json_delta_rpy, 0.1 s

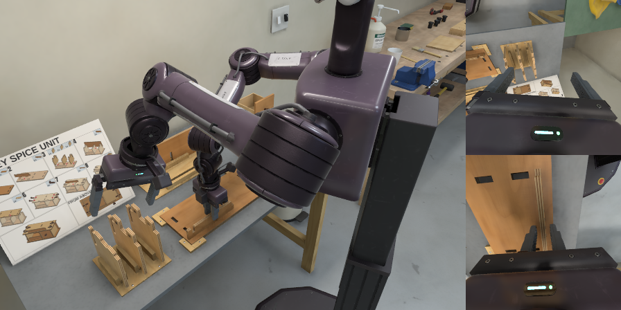R 373 75 56, 0 0 -100, -94 34 0, 24. L 389 394 375, 33 17 -93, 44 84 31, 110. Base. Camera -54 783 901, 35 -72 -60, -90 -43 -1

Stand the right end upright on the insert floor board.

{"right": {"position": {"x": 0.8, "y": -7.9, "z": 8.2}, "rotation": {"roll": 0.0, "pitch": 0.0, "yaw": 0.5}}}
